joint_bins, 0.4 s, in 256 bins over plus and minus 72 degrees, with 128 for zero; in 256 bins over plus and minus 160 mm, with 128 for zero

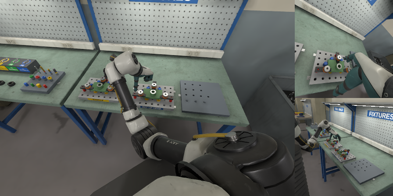R joints 33 -10 95 -45 -106 48, 506 -266 1064, 0 0 -100, 42 -91 0, 96, tips 15 -12 123, 24 106 124, 6 106 125, -10 41 65, -21 39 59. Torso joints 437. Base. Head -30 50. Camera 59 -41 1535, 56 -32 -77, -50 -87 0

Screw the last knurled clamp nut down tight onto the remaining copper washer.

127 128 134 130 128 120 255 128 128 128 128 128 128 128 128 128 128 127 128 128 129 129 128 128 128 128 128 128
